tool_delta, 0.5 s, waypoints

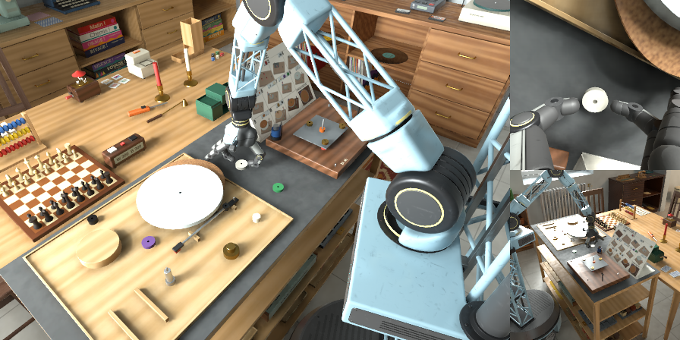R -59 870 1006, -2 100 1, -95 -2 33, 49, tips 0 -37 159, 30 125 157, 0 35 161, -30 125 157. Base. Camera 1709, -1 67 74, 100 1 0

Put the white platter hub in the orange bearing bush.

R500500506500500500498t500501499i500499500m500498499r500500500 B500500500
